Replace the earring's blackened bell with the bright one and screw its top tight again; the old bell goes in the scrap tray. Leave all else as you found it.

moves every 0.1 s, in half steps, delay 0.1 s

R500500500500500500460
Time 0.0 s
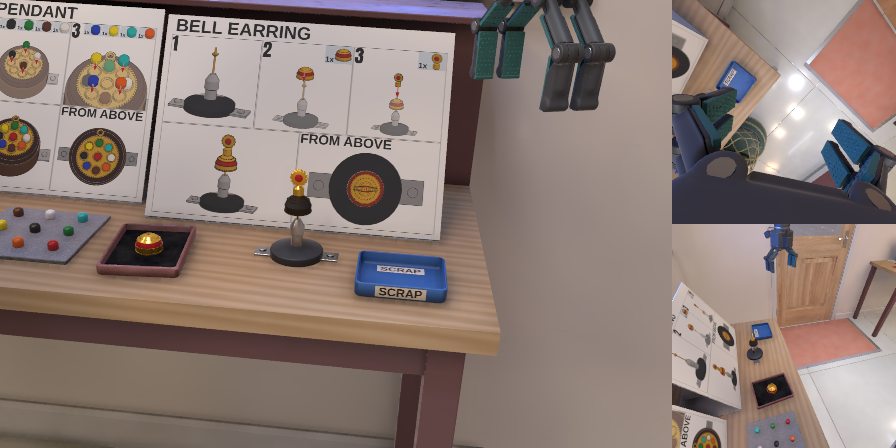C524 R544540417499600500532500405112e438434386

R491504509500502500500
R477510521500506500500
R459516538499510498500
R444522552499512498500
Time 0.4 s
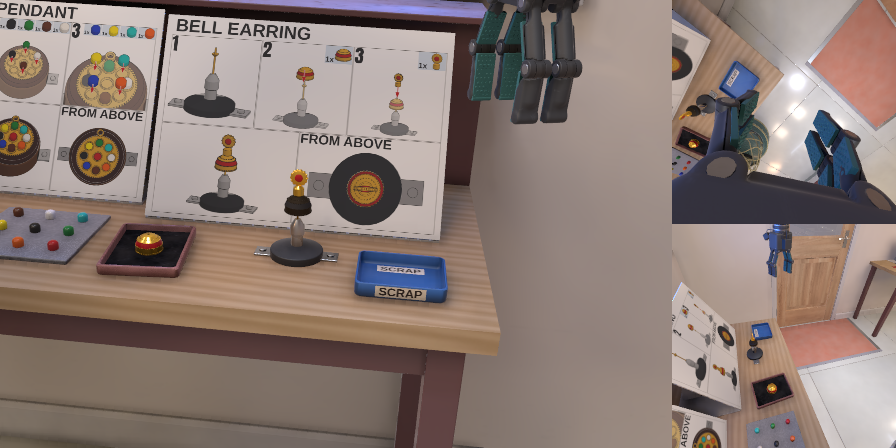C524 R540543421500600500527500404072e435432390

R430530564500516500500
R422536570500518500500
R417536575500518500500
R417534575500520500500
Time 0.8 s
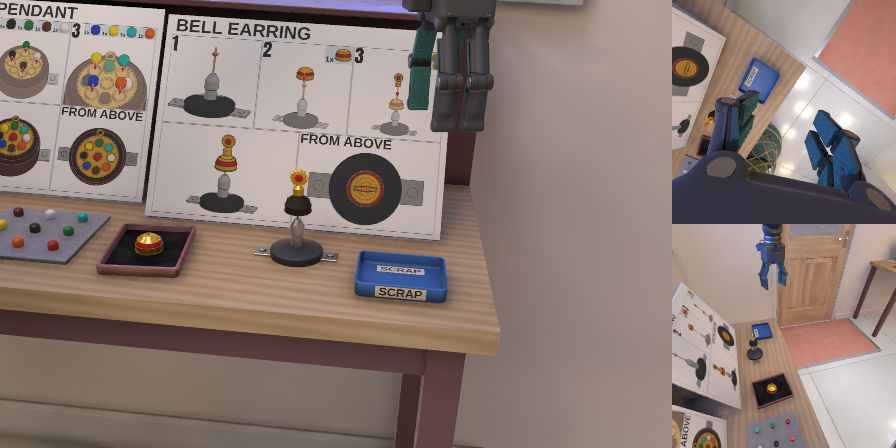C524 R523550436500600499515499401072e425429402

R422534570501518502500
R428534565501516502500
R436534559501516502500e476498524
R440532554500514500500e489498508
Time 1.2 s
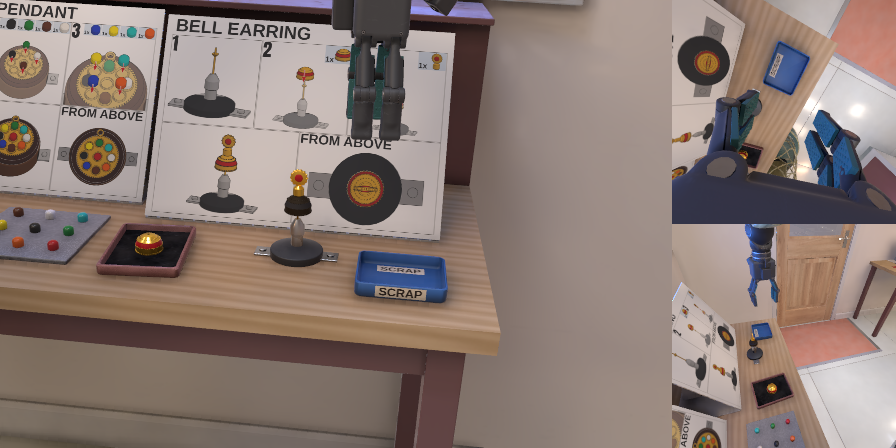C524 R507558450500600499501499400072e417429413

R450528547503512501500e497496499
R456526541503510501500e502500499
R461524534500508500500e506502495
R469520527500508500500e504502498
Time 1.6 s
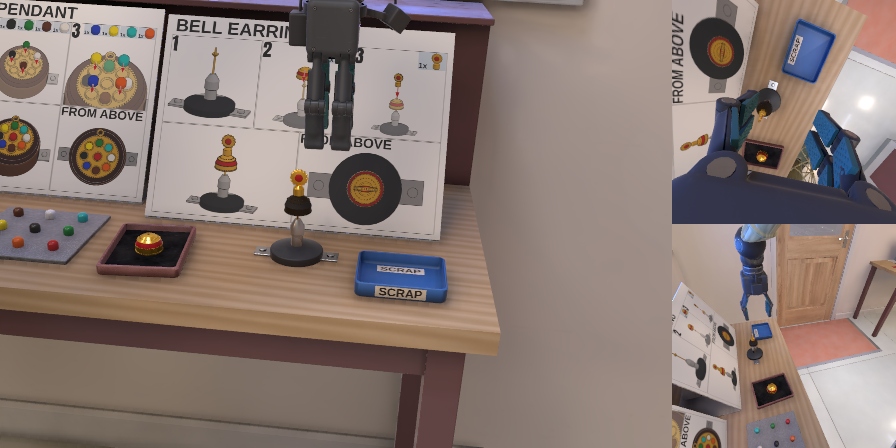C524 R497564459500600499493500400072e416428413

R475516522501506502500e502502504
R481512519501504502500e504502500
R489508510e504500495
Re503500496
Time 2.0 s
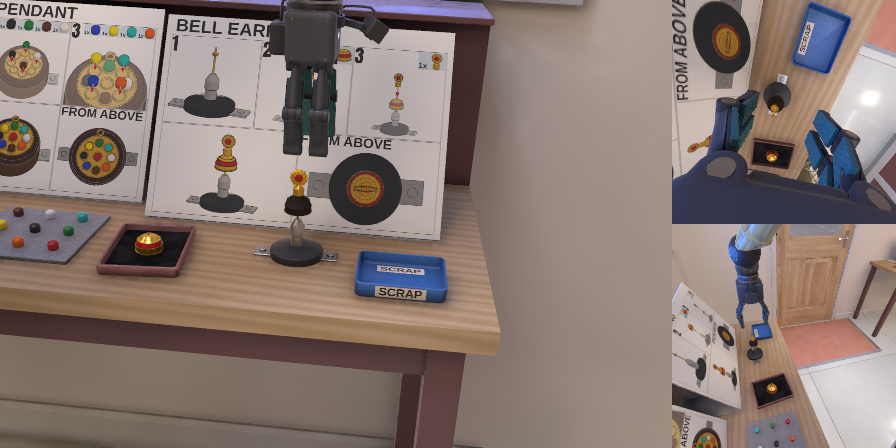C524 R493566463500600500490500401072e416429414

R498500501
hold
hold
hold
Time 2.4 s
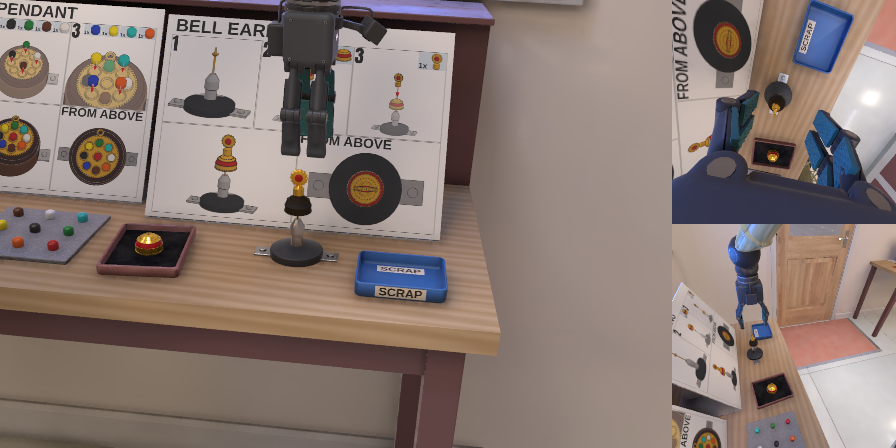C524 R492566463500600500490500401072e417429414

R496514505500500500460
R490528512501498497460
R489538517499498498460
R490538515500498500500
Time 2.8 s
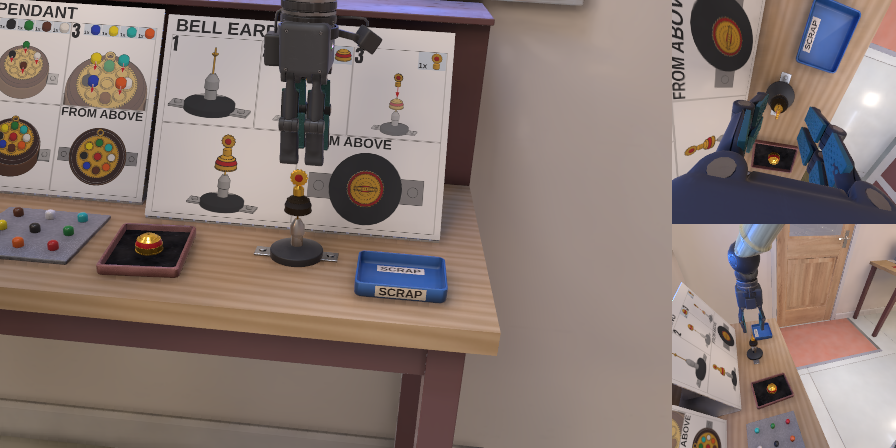C524 R491572465500600500491500400031e417431417

R491536509
R496530505
R498524501
R500518500
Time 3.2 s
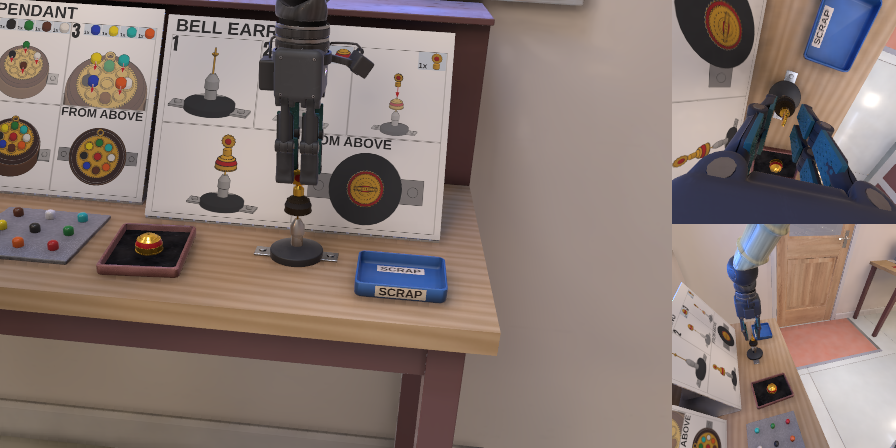C524 R490579467500600500491500400030e420434419

R500510500
hold
hold
R500500500500500500470
hold
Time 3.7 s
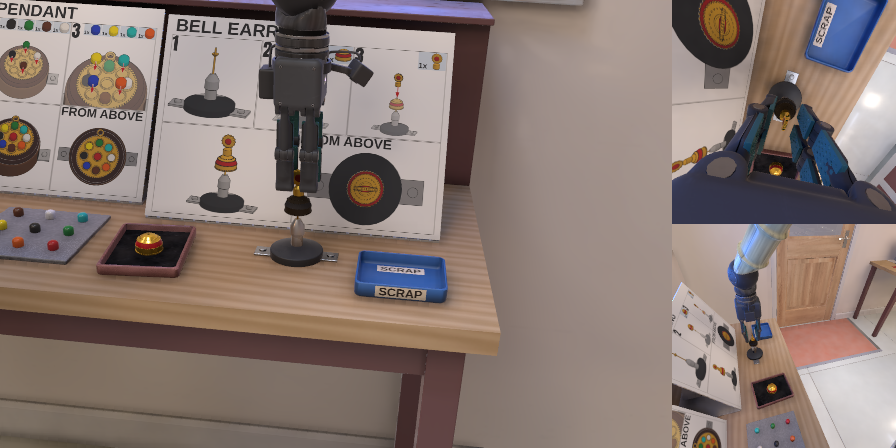C524 R490580467500600500491500400030e421435420

hold
hold
R499498503
hold
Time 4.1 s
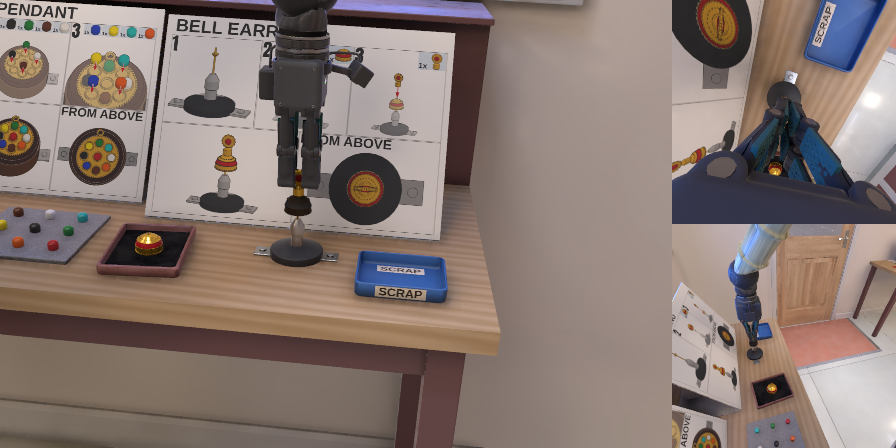C524 R490580466500600500491500400003e421435420

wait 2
R499498503500452500500
R499498503500402500500
R498498501500384500500
R498498501501382502500
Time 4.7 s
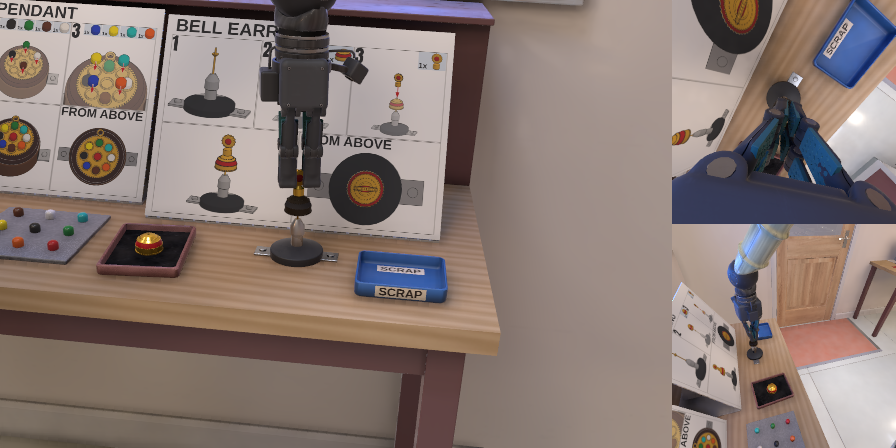C524 R490580467501600500537499407003e428435410

R498500501501384502500
R498500501501384502500
R498500501501384502500e569530416
R498500501499384503500
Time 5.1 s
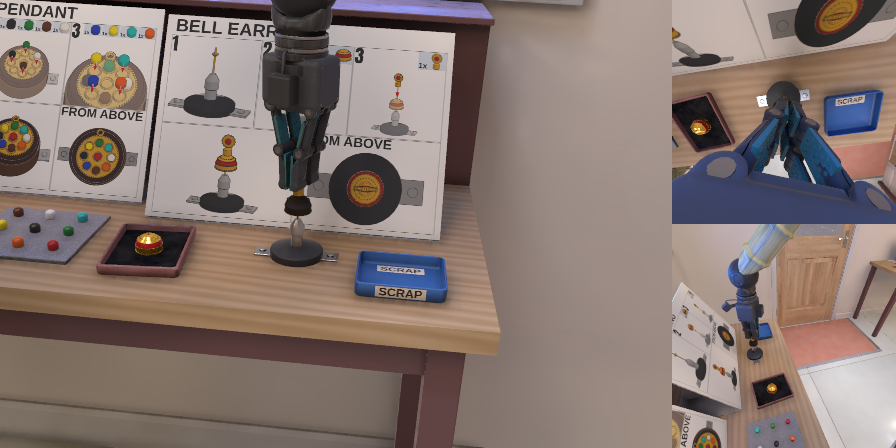C524 R490580467501600500595499470003e442439393

R498500501501384502500
R498500501501384502500
R498500501501384502500
R498500501501386502500
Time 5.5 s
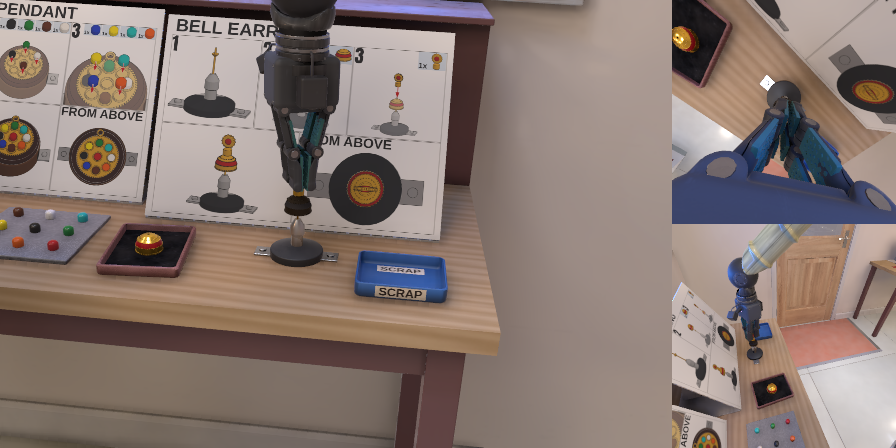C524 R490580467500600500584500554003e454447379

R498500501501384502500e553554438
R500500500501392502500
R500500500501426502500
R500500500501464502524
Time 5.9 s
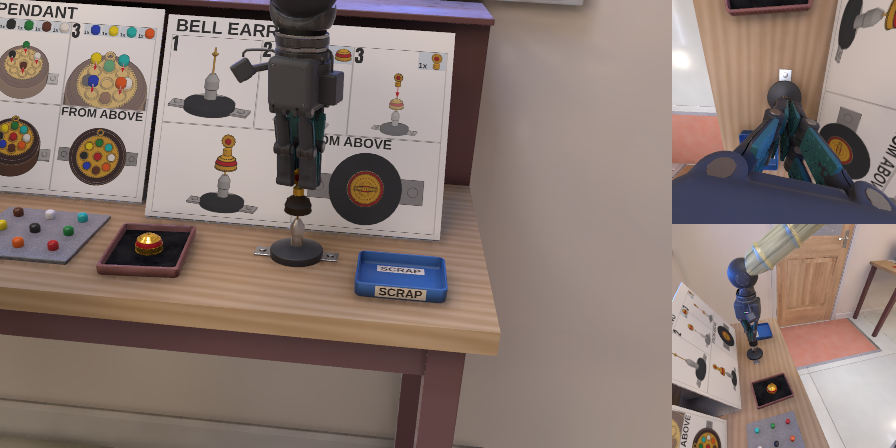C524 R490580467500600500518500598003e463457369

R500500500501486502500
R498502501500502500500
R498502501500546500500
R498500501500592500500e470464534
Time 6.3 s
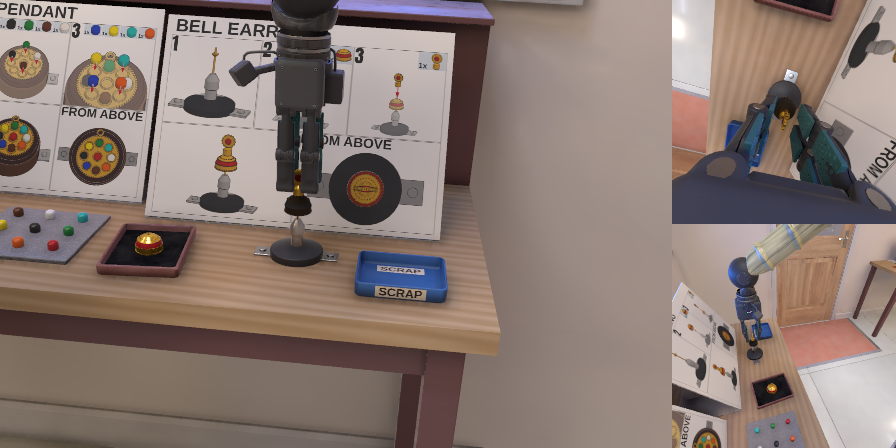C524 R490580466500600500514500599030e462456370

R498496501500614500500
R498498501500618500500
R500498500500618500500
R500498500500618500500
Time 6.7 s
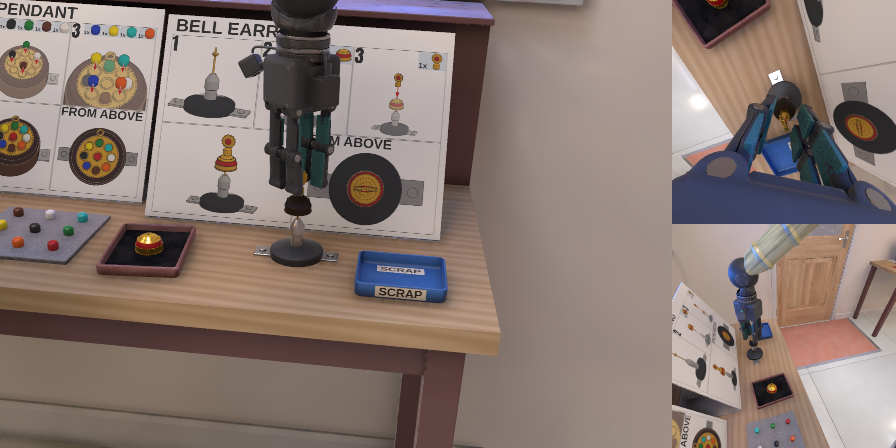C524 R490580467500600500584500555030e452446381

R500498500500618500500
R500500500500618500500e442466566
R500500500499616498500
R500498500499616498500
